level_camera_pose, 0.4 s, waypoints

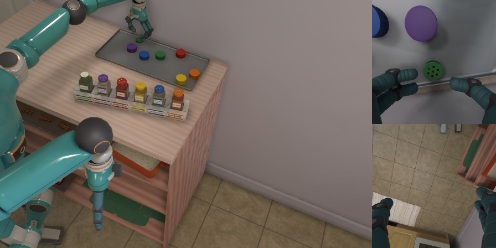R -133 797 440, 0 100 0, 5 0 100, 126, tips 0 -75 146, 12 74 147, -12 74 147. L -135 1029 1413, 0 100 0, -80 0 60, 44, tips 0 31 130, 12 -30 131, -12 -30 131. Base. Camera 1947, 6 76 65, 100 -8 0
R467699360500600500505500600126t500500500i500500500m500500500 L466757603500600500420500560044t500500500i500500500m500500500 B500500500

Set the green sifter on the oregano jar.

L466767604500600500420500561044
